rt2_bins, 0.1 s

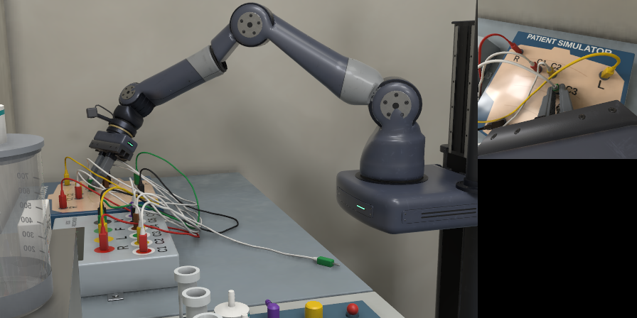R 729 -173 922, 51 35 -79, 57 -82 0, 11. Base. Camera 718 1206 1237, -23 -95 -20, -97 24 -2

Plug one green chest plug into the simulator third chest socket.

0 128 128 127 128 128 128 195 128 128 128
